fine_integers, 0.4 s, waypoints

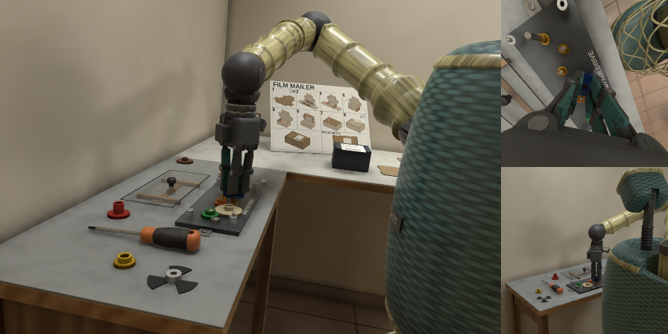R 490 -171 56, 0 -1 -100, -65 76 0, 16. Base. Camera 405 589 293, 7 -97 -25, -99 -9 9
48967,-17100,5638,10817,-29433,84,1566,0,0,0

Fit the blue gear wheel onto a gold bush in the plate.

48891,-17118,4741,11070,-29340,81,0,1,1,-1
